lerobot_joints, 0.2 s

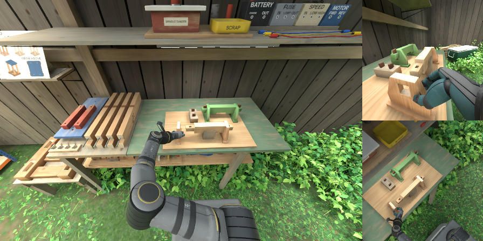R joints 95 -71 111 93 7 44 149, 546 160 95, 73 -5 -68, -7 -100 0, 13, tips 13 27 104, 17 52 105, 4 52 105. Torso joints 522. Base. Camera 22 158 699, 73 -2 -69, -3 -100 0
{"j1.pos": 94.8, "j2.pos": -71.3, "j3.pos": 111.3, "j4.pos": 93.2, "j5.pos": 7.2, "j6.pos": 44.5, "j7.pos": 148.7, "grip.pos": 16, "thumb_x.pos": 12.8, "thumb_y.pos": 26.7, "thumb_z.pos": 104.0, "index_x.pos": 16.9, "index_y.pos": 52.0, "index_z.pos": 104.7, "middle_x.pos": 3.8, "middle_y.pos": 52.5, "middle_z.pos": 105.3, "t1.pos": 521.7, "forward.pos": 0.0, "left.pos": 0.0, "turn_left.pos": 0.0}

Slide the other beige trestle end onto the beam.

{"j1.pos": 94.8, "j2.pos": -71.3, "j3.pos": 111.3, "j4.pos": 93.2, "j5.pos": 7.2, "j6.pos": 44.5, "j7.pos": 148.7, "grip.pos": 0, "thumb_x.pos": 16.8, "thumb_y.pos": 57.5, "thumb_z.pos": 89.4, "index_x.pos": 16.8, "index_y.pos": 32.9, "index_z.pos": 97.3, "middle_x.pos": 4.1, "middle_y.pos": 40.8, "middle_z.pos": 100.3, "t1.pos": 521.7, "forward.pos": 0.0, "left.pos": 0.0, "turn_left.pos": 0.0}
